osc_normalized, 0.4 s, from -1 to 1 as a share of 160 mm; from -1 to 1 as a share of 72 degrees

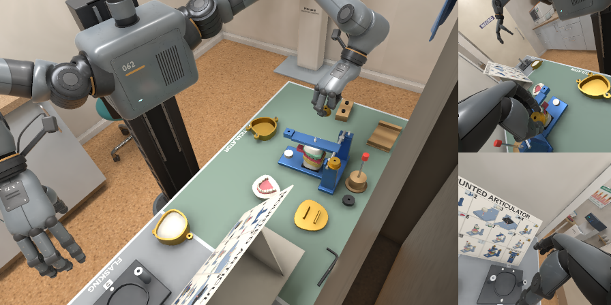R 471 -380 308, -1 0 -100, 98 -17 -1, 96, tips 17 -13 122, 29 106 123, 6 107 125, -18 107 121. L 500 305 177, -1 -4 -100, 1 100 -4, 17, tips 17 -28 123, 25 -61 124, 6 -63 124, -14 -43 56. Base. Camera 888 -260 766, -58 34 -75, 63 77 -14

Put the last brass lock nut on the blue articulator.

[0.004, 0.007, 0.000, 0.000, 0.000, 0.000, -1.00, 0.000, 0.000, 0.000, 0.000, 0.000, 0.000, 0.000, 0.000, 0.000, 0.000, 0.000, 0.000, 0.118, 0.013, 0.034, 0.008, 0.002, 0.432, 0.95, 0.000, 0.000, 0.000, 0.000, 0.000, 0.000, 0.000, 0.000, 0.000, 0.000, 0.000, 0.000, 0.000, 0.000, 0.000]
